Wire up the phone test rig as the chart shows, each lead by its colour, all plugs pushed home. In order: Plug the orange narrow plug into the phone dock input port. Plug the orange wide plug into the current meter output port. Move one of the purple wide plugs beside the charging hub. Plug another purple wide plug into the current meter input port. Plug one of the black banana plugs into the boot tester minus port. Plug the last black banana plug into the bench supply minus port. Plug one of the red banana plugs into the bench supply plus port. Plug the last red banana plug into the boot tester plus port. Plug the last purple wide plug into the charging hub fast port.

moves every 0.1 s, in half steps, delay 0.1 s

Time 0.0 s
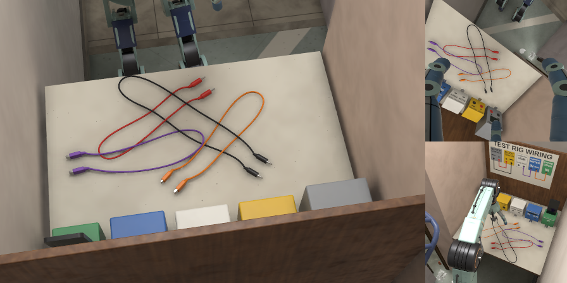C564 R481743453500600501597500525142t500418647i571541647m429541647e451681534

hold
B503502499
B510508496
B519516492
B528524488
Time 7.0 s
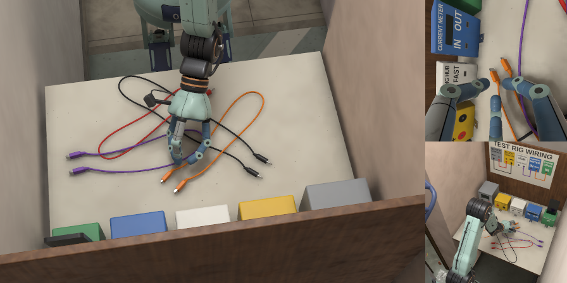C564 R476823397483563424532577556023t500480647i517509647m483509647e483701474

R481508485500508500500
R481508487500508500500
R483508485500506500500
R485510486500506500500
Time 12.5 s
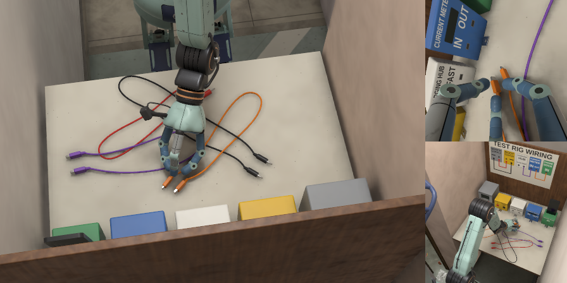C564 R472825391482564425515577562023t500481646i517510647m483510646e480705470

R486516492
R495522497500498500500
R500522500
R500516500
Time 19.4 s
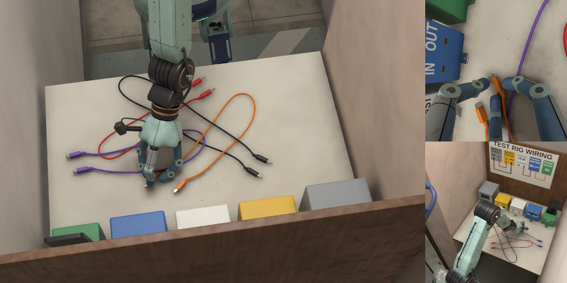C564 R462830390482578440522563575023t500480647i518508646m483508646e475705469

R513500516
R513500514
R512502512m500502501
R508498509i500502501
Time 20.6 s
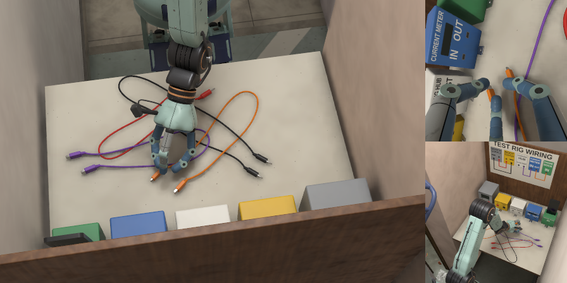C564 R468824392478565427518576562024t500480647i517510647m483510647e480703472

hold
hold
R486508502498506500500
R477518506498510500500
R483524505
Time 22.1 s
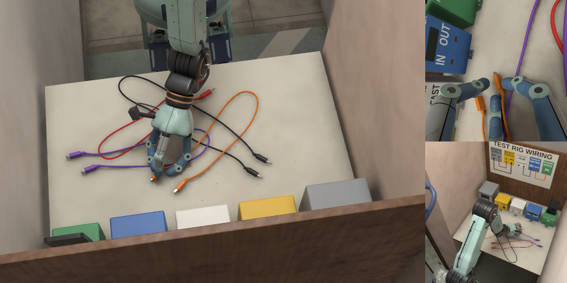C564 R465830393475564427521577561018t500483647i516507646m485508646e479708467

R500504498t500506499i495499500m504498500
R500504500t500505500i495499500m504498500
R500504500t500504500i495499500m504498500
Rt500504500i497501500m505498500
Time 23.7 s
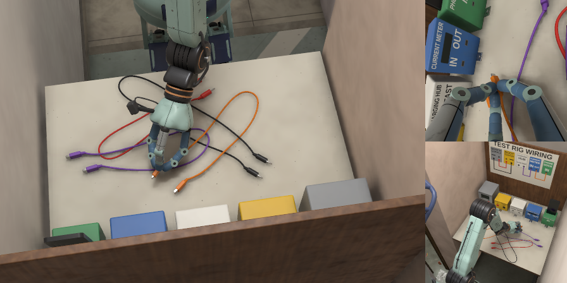C564 R465822393475564427521577560003t500493646i511504646m490504646e479702473

hold
hold
hold
R493490497502496514500
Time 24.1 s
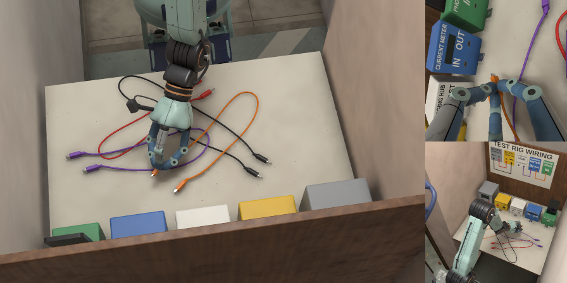C564 R465822393475564428521577561003t500493646i511504646m490504646e479702473

R487482494507490529500
R476482490509484539500
R463484484510482547500
R453488478511480553500
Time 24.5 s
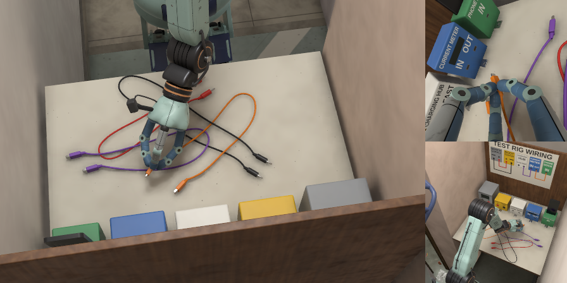C564 R459818391466560428493575566003t500493646i511504646m490504646e479702473

R449492476511478553500
R449496475511478551500
R446498473511480553500
R446502473511480553500
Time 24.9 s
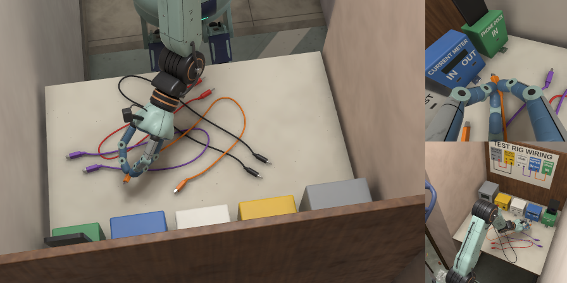C564 R449817386457552427460562568003t500493646i511504646m490504646e477704470

R446504471511480553500
R446506469509480551500
R446508469511478551500
R448512469511478551500
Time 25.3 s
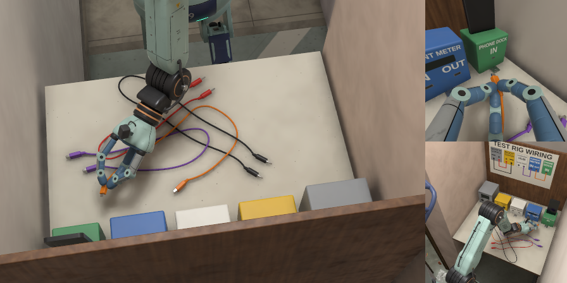C564 R436817378450538423427530562003t500493646i511504646m490504646e472714462

R449516466511480553500
R457522463511480551500
R462526460511480551500
R473526464507482541500
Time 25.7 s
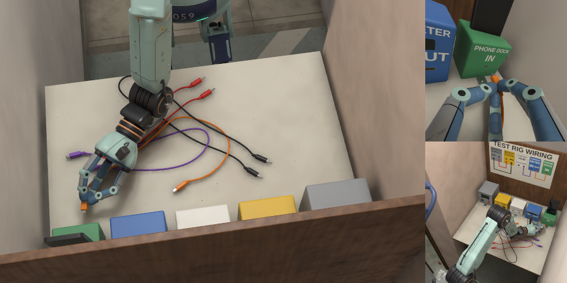C564 R426822370450526417414494551003t500493646i511504646m490504646e465725454

R489522473505488528500
R496514487502494514500
hold
R500500500
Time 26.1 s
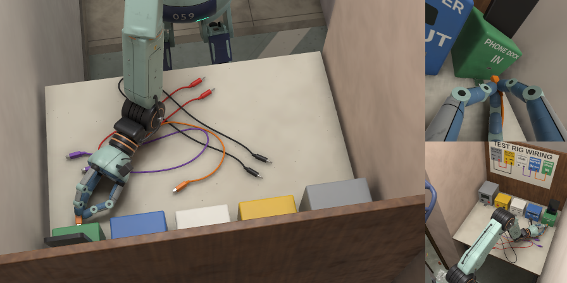C564 R425825366451521415413481545003t500493646i511504646m490504646e463731451

hold
hold
hold
R501500496
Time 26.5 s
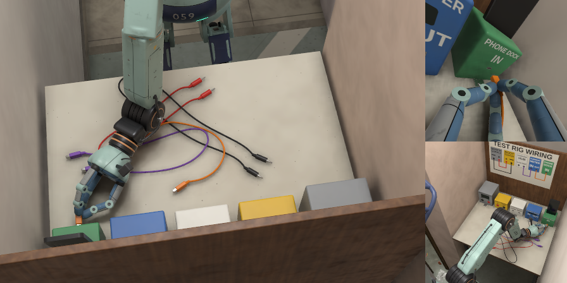C564 R425825366452521415413482545003t500493646i511504646m490504646e463731451

R502500489502500498500
R504502487504500497500
R504502489
R503500491
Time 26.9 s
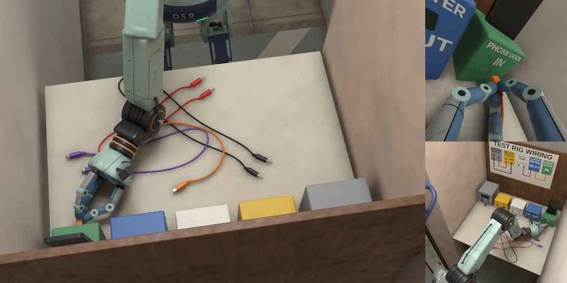C564 R425825364452523416413482545003t500493646i511504646m490504646e464731451

R501500494
R501500494
hold
R501500496
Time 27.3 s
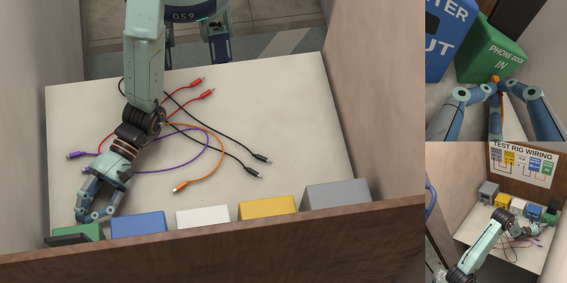C564 R426825363452523416413482545003t500493646i510504646m490504646e464731451

hold
R499500496
hold
hold
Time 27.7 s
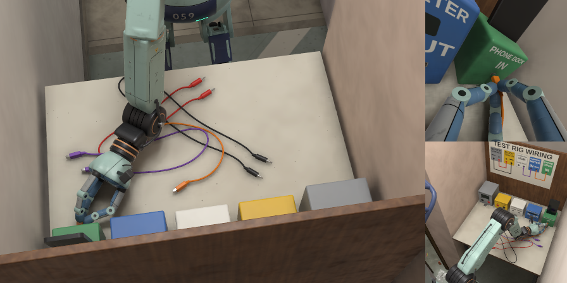C564 R426825362452523416413482545003t500494645i510505646m490504646e464732451

hold
hold
R500500502
R499500504
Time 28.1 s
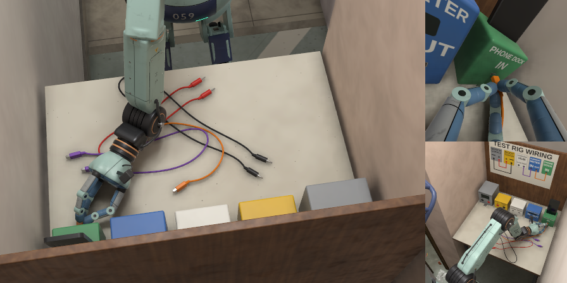C564 R426825363452523415413482545003t500494645i510504646m490504646e464731451

R501500504
hold
R502500500
R501500496
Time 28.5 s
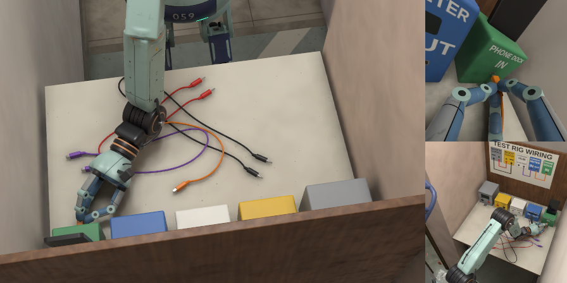C564 R426825363452523415413482545003t500494645i510504646m490504646e464731451

R501500494
hold
R501500496
hold
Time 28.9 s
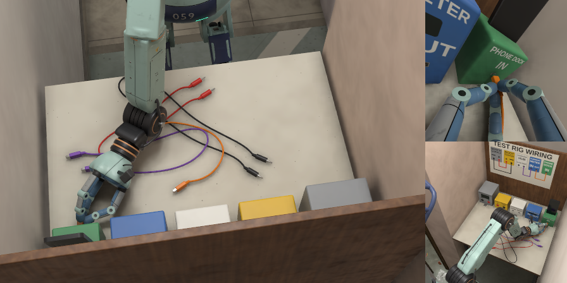C564 R426825363452523416413482545002t500494645i510504646m490504646e464731451

hold
R498500502
R499500506
R497502505i493497497m507498497
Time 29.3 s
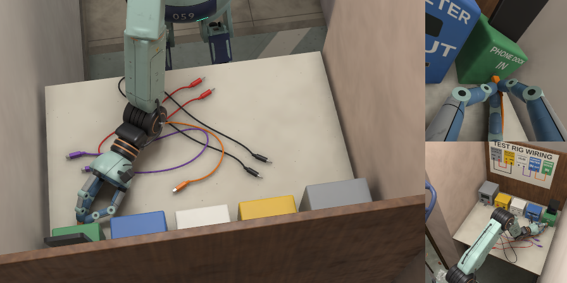C564 R426825363452523415413482545002t500494645i510504646m490504646e464731451

R498504500
hold
R499500496
R501500496
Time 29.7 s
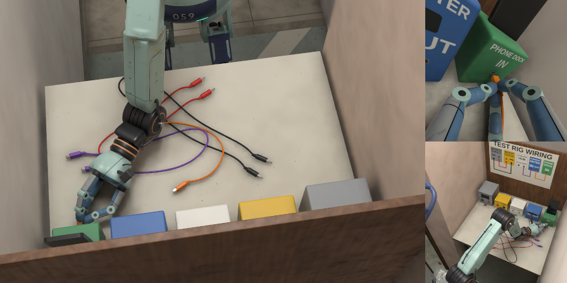C564 R426825363452523415413482545003t500494645i510504647m490504646e464732451

R501500496
Rt500502499m506498497
Rm507497497
Rt500503499i492496496
Rm508497496
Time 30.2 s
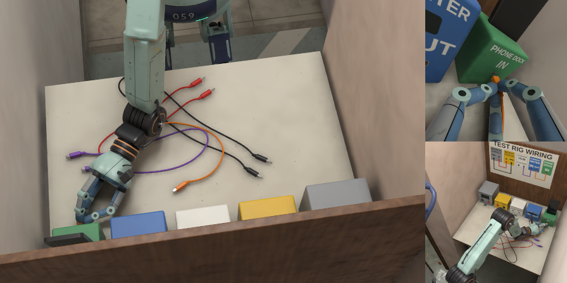C564 R426825363452523416413482545003t500494645i510505647m490505647e464732451

hold
R498500500
R499500504
R501500504t500502499i493497497m507497497
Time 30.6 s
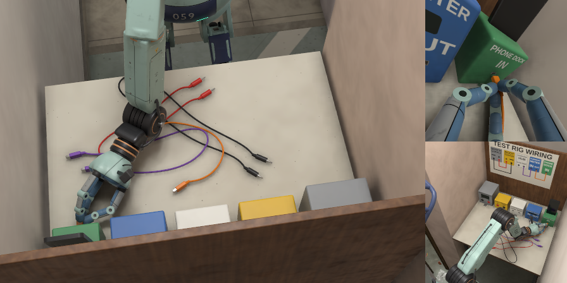C564 R426825363452523415413482545002t500494646i510505647m490504646e464732451

R503498504
R502498500
R501498496i492497496
R501500494
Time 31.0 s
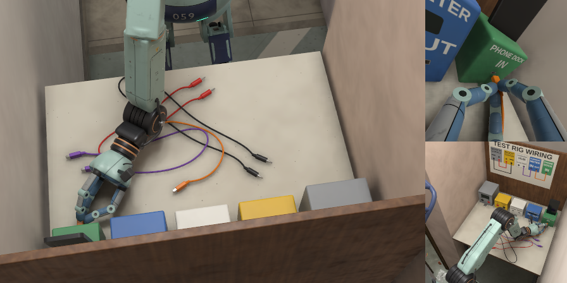C564 R426825363452523415413482545002t500494646i510505647m490504647e464731451

Rt500502499i493497497m506498497
R501500496
Rm507498497
Rt500503498i492496495m508497496
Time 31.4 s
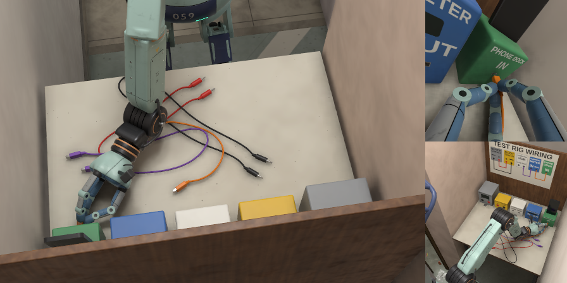C564 R426825363452523416413482545002t500494646i510505647m490504647e464731451

hold
R500500498
R498500502
R499500506
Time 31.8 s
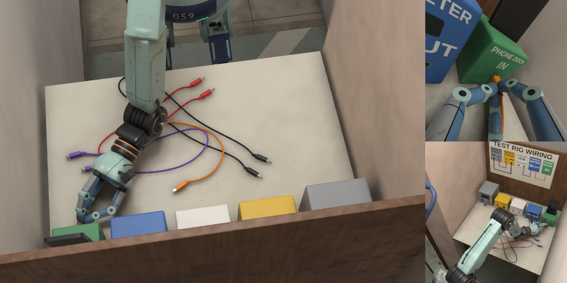C564 R426825363452523415413482545002t500495645i510504646m490504646e464731451

Rt500502499i493497497m507498497
R502500502t500501500i494498498m506498498
R502500498
R501500496
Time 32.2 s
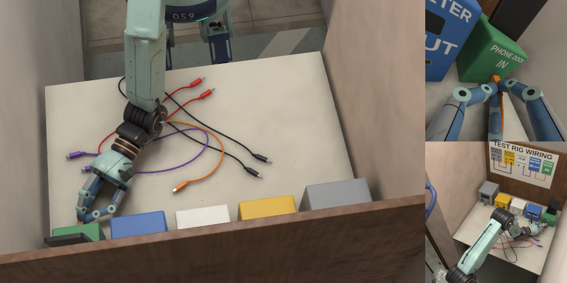C564 R426825363452523415413482545002t500494646i510504647m490504647e464731451

R501500496t500502499i493498497
R501500496
R501500496m507498497
Rt500503499i492497496m508498496
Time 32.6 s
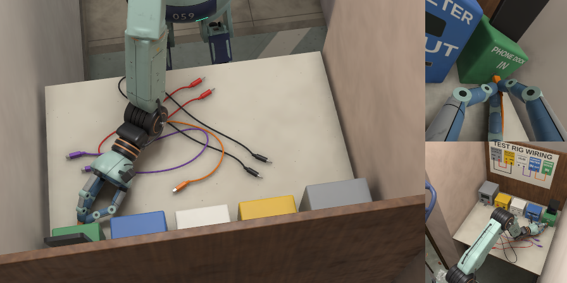C564 R427825363452523416413482545002t500494645i510504647m490504647e465731451

Rm508497496
Ri491496496m509497496
R500500498
R498500502
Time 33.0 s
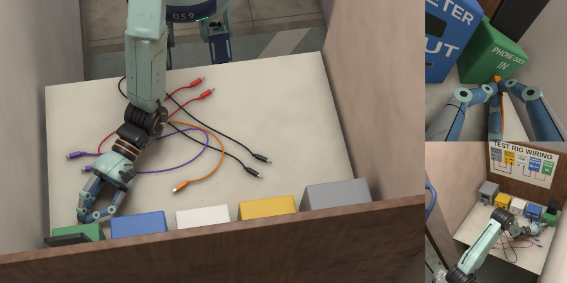C564 R427825363452523416413482545001t500495646i510504647m490504647e465731451

R499500504t500503498
R499502504
R498502502
R500502498
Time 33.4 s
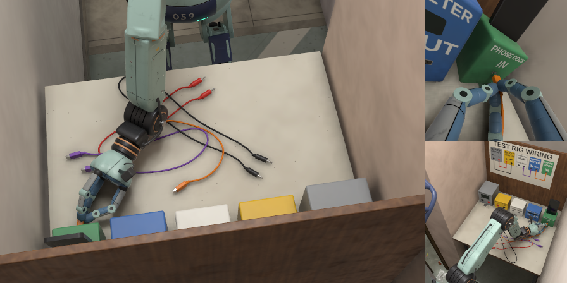C564 R426825364452523415413482545001t500496645i510504647m491503647e464731451

R501500494
hold
R501500496
Ri491496495
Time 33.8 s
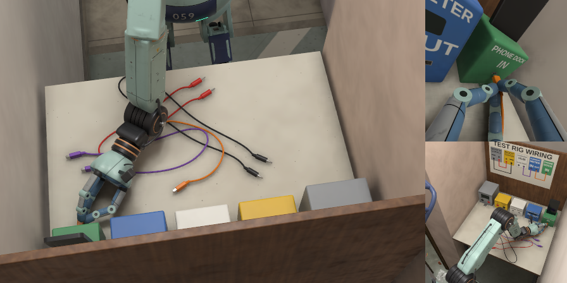C564 R426825363452523416413482545001t500496645i510504647m490504647e464732451

hold
hold
R500500500
R499500504
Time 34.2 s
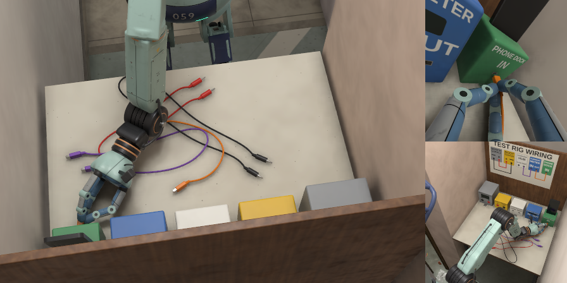C564 R427825363452523416413482545001t500496645i510504647m491504647e465732451

R499500504
R500498502
R502498498
R503500495
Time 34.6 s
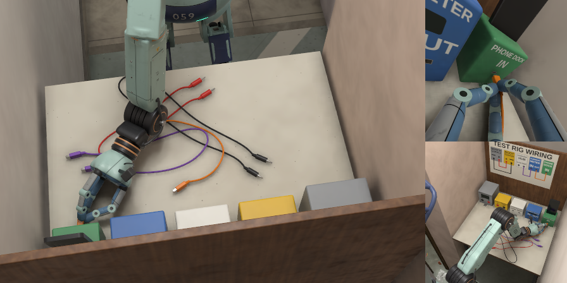C564 R427825363452523415413482545000t500496645i510504647m491503647e464731451

R501500496
R501500496
hold
hold
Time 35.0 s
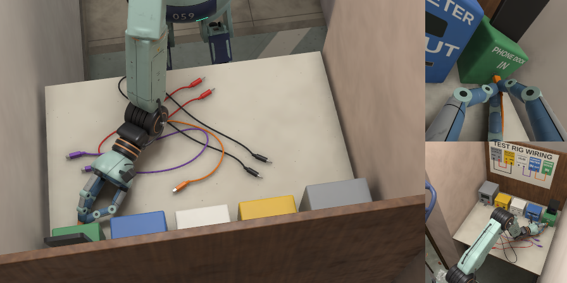C564 R427825363452523416413482545000t500496645i510504647m490503647e465731451

hold
R498500502
R499500504
hold
R502500502
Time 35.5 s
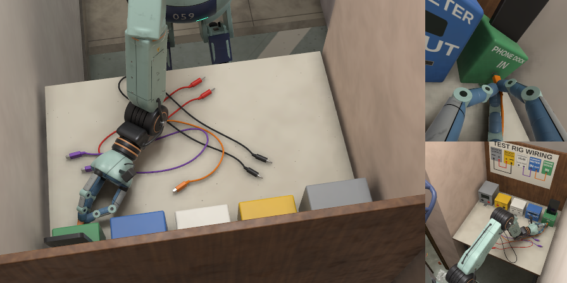C564 R427825363452523415413482545000t500496645i510504647m491503647e465731451

R502500500
R501500496
R501500494
hold
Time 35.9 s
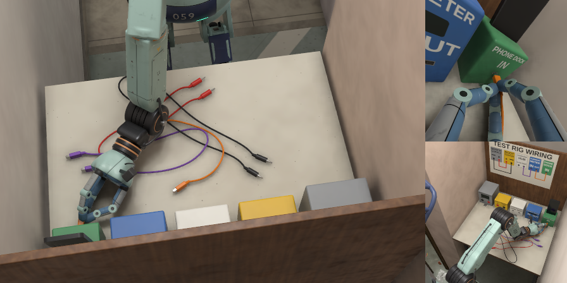C564 R427825363452523415413482545000t500496645i510503647m491503647e465731451

hold
R499500496
R497498496
R497496496
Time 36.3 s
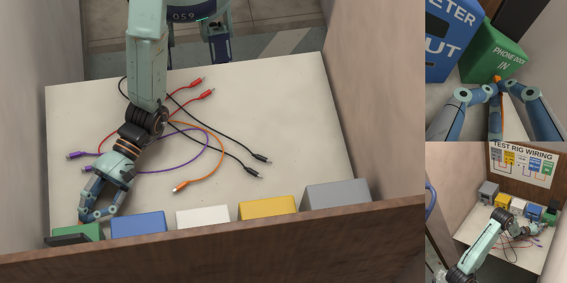C564 R427825363452523416413482545000t500496645i509504647m491503647e465731451

hold
R499498496
R499498496
hold
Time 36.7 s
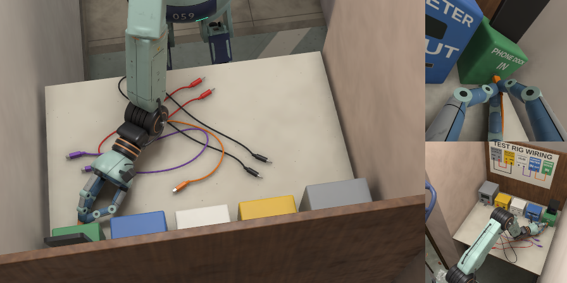C564 R427825363452523416413482545000t500496645i509503647m491503647e465731451

R499498496500500500500
hold
hold
R499500496500498500500
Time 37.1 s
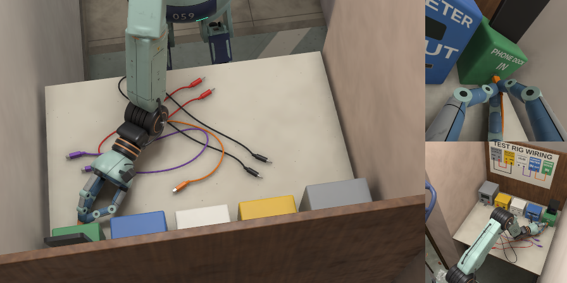C564 R427824363452523416413482545000t500496645i509503647m491503647e465731451

R497500496498496502500
R497500496499494504500
R497500496499494504500
R497500494499496504500
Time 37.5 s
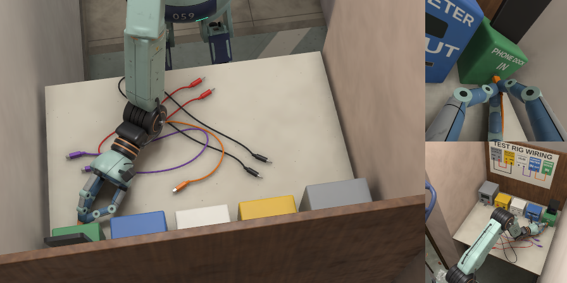C564 R427824363454522414412480543000t500496645i509503647m491503647e464731451

R499500492498496502500
R498498490
R498498490m509497496
R500498488
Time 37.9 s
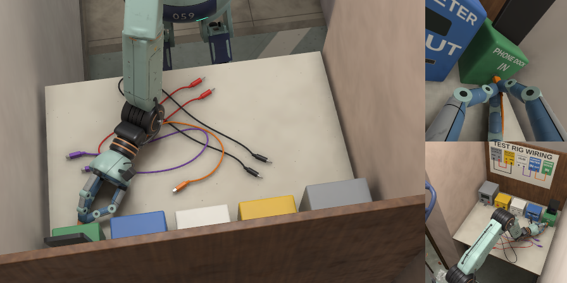C564 R427824363455521413411480541000t500496644i509504647m490503647e463732451

hold
hold
R496500489
hold
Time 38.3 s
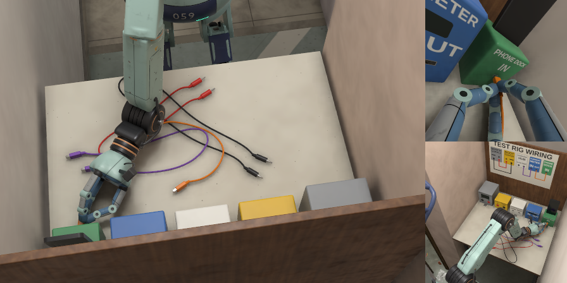C564 R427824363455522413411480541000t500496644i509504647m490503647e463732451

hold
R496498490
R497498492
hold
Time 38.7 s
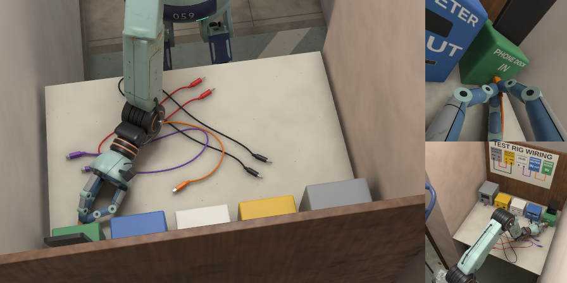C564 R427824363455521413411480541000t500496644i509504646m490503647e463732451

R495500495
hold
hold
R499498494
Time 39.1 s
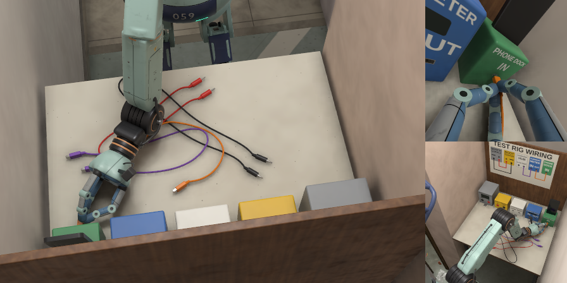C564 R427825363455521413411480541000t500496644i509504646m490503647e463732451

hold
hold
R496498501
R495498507
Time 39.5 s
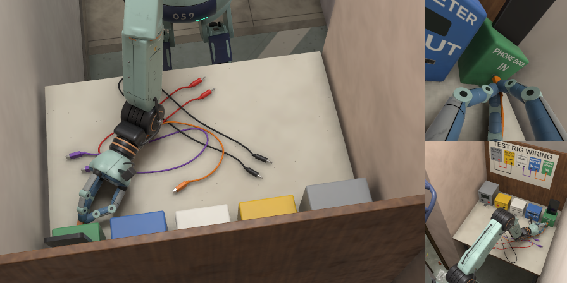C564 R427824363455521413411480541000t500496645i509503647m491503647e463731451

R496498513
R498496514t500501500i494499497m506499497
R500496510t500500501i496500499m505499498
Rt500501500i496499498m505498497
